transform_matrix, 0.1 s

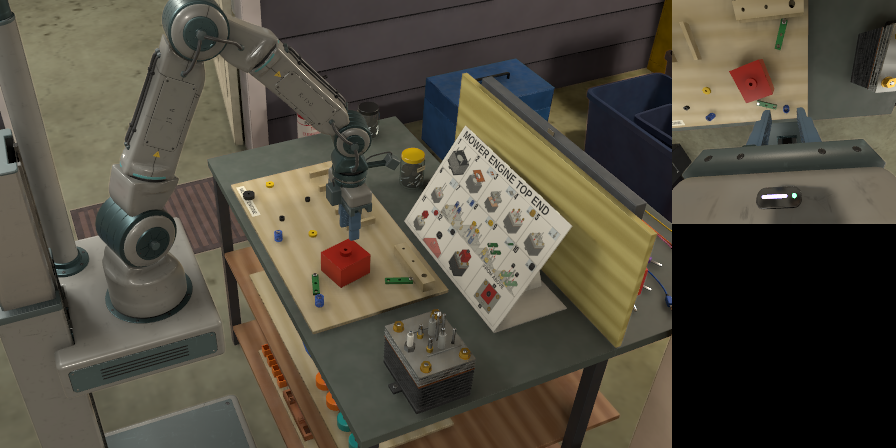R 473 -12 914, 0 0 -100, 2 -100 0, 36. Base. Camera -26 -1170 1926, 29 73 -62, 93 -38 0
matrix: 1.000 0.018 0.003 0.473 0.018 -1.000 -0.002 -0.012 0.003 0.002 -1.000 0.914; gripper: 0.036
base: 0.000 0.000 0.000

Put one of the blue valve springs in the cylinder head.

matrix: 1.000 0.020 0.002 0.454 0.020 -1.000 0.001 0.045 0.002 -0.001 -1.000 0.896
